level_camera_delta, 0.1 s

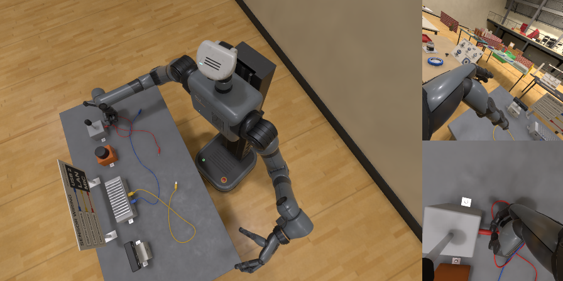R -667 1248 585, 2 61 -79, 1 79 61, 0, tips 16 40 106, 25 54 110, 6 45 64, -13 42 57. L 73 887 -69, -89 44 11, 13 2 99, 96, tips 17 13 122, 29 -106 123, 6 -107 125, -18 -107 121. Base. Camera 1287, -3 93 36, 100 4 0

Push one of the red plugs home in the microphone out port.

R501501501500500500500t502501498i499495494m500500504r500500503 L501500500500500500500 B500500500
